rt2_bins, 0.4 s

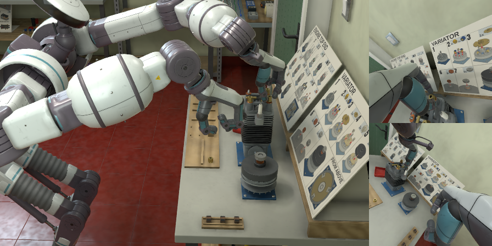R 718 -490 287, 0 0 -100, 94 34 0, 9, tips 24 37 133, 26 79 135, 9 54 93. L 881 -174 246, 5 3 -100, -82 -57 -5, 8, tips 21 -38 153, 25 -76 155, 9 -56 86. Base. Camera 686 -1513 896, -5 87 -49, 100 5 -1

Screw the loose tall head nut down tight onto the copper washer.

0 128 128 128 128 128 128 236 128 128 128 128 128 128 128 128 128 128 128 128 128 128 128 255 127 119 126 129 137 126 128 128 128 128 128 128
